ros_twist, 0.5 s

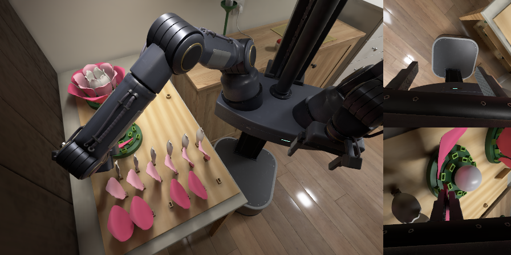R 467 -484 132, -50 -34 -80, -67 -43 61, 6. L 302 101 203, 0 0 -100, 0 -100 0, 100. Base. Camera 666 -121 684, -55 -22 -80, -39 92 2

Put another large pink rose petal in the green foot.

right_twist: {linear: {x: 0.004, y: 0.006, z: -0.015}, angular: {x: 0.00, y: 0.02, z: 0.00}}
right_gripper: {position: 0.006}
left_twist: {linear: {x: 0.000, y: 0.000, z: 0.000}, angular: {x: 0.00, y: 0.00, z: 0.00}}
left_gripper: {position: 0.100}
cmd_vel: {linear: {x: 0.000, y: 0.000}, angular: {z: 0.000}}
